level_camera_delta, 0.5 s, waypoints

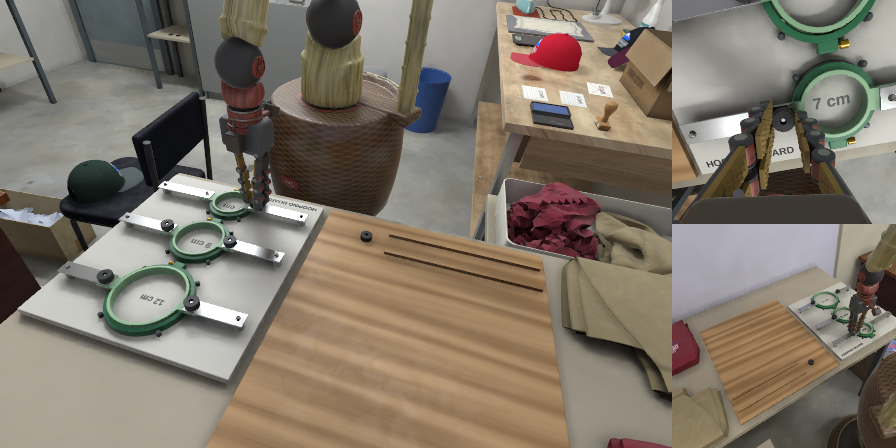R -154 497 679, 0 100 0, -90 0 45, 22. Base. Camera 559, 3 64 77, 100 -4 0

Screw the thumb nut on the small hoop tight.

R501501501500642499494 B500500500
